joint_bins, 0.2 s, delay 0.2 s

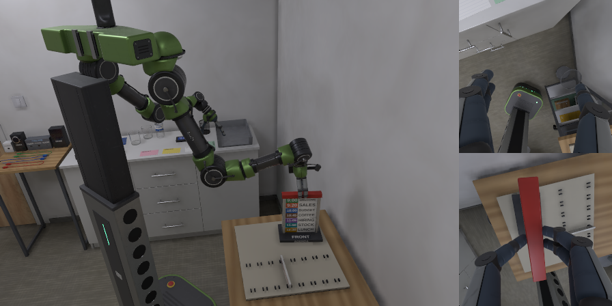R joints 47 13 93 32 -96 100, 448 -550 1042, -4 -16 -99, -79 -60 13, 20, tips 0 -20 145, 12 17 146, -12 17 146. L joints 7 36 54 40 -76 100, 714 221 1024, 7 -1 -100, 39 -92 3, 126, tips 0 75 145, 12 -74 147, -12 -74 147. Torso joints 826. Base. Camera -591 -1088 1870, 65 59 -47, 64 -76 -6

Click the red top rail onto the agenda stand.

128 128 126 128 130 127 8 128 137 122 128 120 124 128 120 124 128 128 128 128 128 128 255 128 128 128 128 128 128 128 128 128 128 128 128 128
